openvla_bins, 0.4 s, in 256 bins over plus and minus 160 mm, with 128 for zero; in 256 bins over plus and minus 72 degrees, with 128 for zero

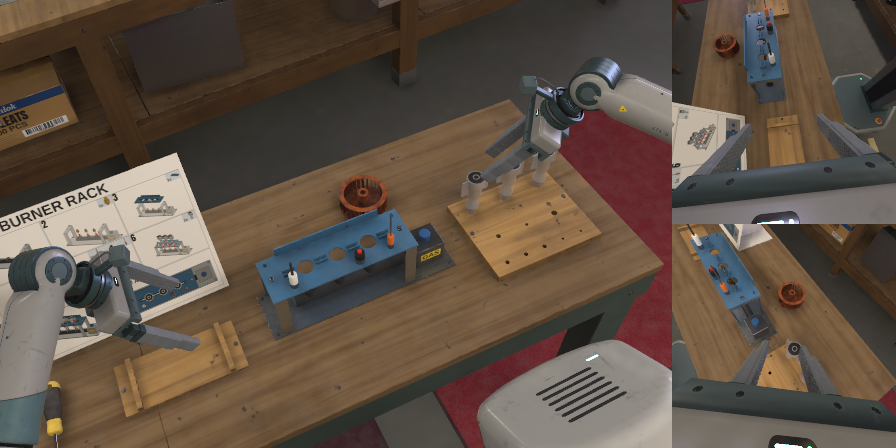R 300 -118 1287, -48 43 77, 26 -77 59, 56. L -266 151 1133, 56 31 76, 41 70 -59, 120. Base. Camera 1162, -6 -62 -78

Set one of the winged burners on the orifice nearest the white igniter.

135 134 157 127 116 116 112 128 128 128 128 128 128 239 128 128 128
